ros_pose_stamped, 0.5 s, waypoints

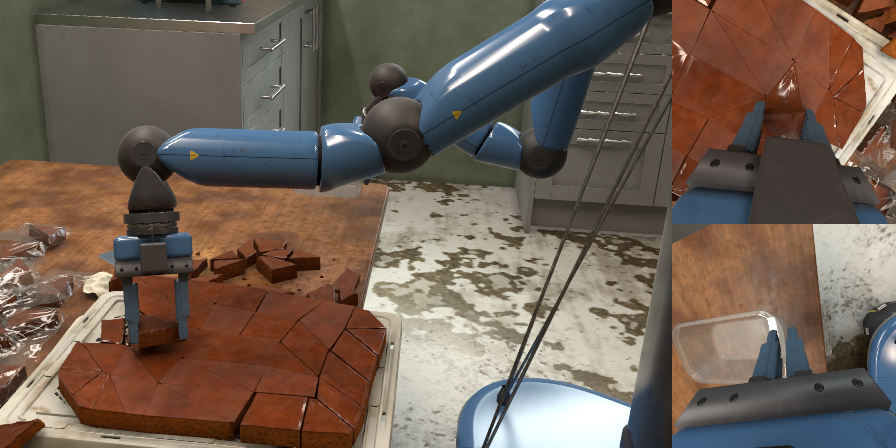R 473 -332 80, 22 -26 -94, -97 0 -22, 12. L 657 418 98, -12 32 -94, 94 34 -1, 50. Camera 323 1300 609, 12 -92 -36, -99 -13 3
right_pose: {position: {x: 0.4733, y: -0.3316, z: 0.0804}, orientation: {x: 0.687, y: -0.707, z: 0.169, w: 0.012}}
right_gripper: {position: 0.0119}
left_pose: {position: {x: 0.6568, y: 0.4182, z: 0.0983}, orientation: {x: -0.568, y: -0.804, z: -0.098, w: 0.144}}
left_gripper: {position: 0.0498}

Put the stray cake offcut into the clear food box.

right_pose: {position: {x: 0.4730, y: -0.3318, z: 0.0808}, orientation: {x: 0.687, y: -0.707, z: 0.170, w: 0.011}}
right_gripper: {position: 0.0097}
left_pose: {position: {x: 0.6545, y: 0.4021, z: 0.1290}, orientation: {x: -0.568, y: -0.805, z: -0.098, w: 0.145}}
left_gripper: {position: 0.0528}
